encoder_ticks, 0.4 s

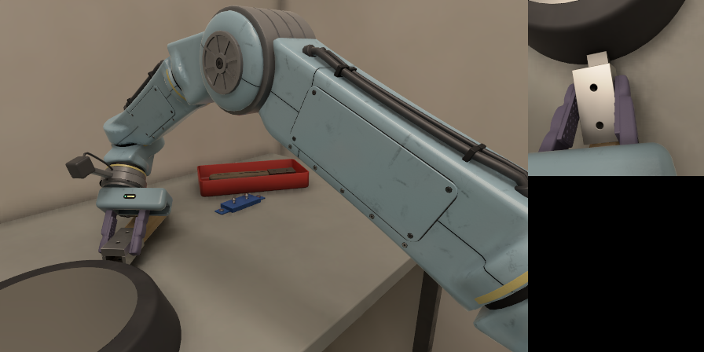R joints -1 55 -1 62 -109 -115 -100, 633 108 37, -46 52 -72, 75 66 0, 33. Torso joints 431. Camera 140 272 293, 68 -67 -31, -70 -71 -1
2035,2679,2038,2754,803,735,913,33,431

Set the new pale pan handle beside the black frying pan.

2032,2689,2034,2760,799,748,899,1,431
